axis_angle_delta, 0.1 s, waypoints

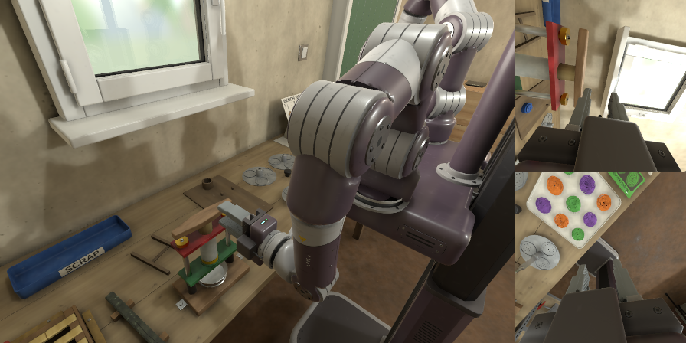R 247 -326 273, 0 0 -100, -60 -80 0, 42. L 289 392 288, 100 -1 0, 0 -1 100, 31. Base. Camera -40 661 666, 56 -63 -53, -74 -67 1

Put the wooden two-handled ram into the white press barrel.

right position: 0.1 0.0 0.0; rotation: -0.19 0.09 0.98 0.3
left position: -1.2 1.8 3.2; rotation: -0.99 0.01 -0.12 0.5
base: 0.1 0.0 0.0
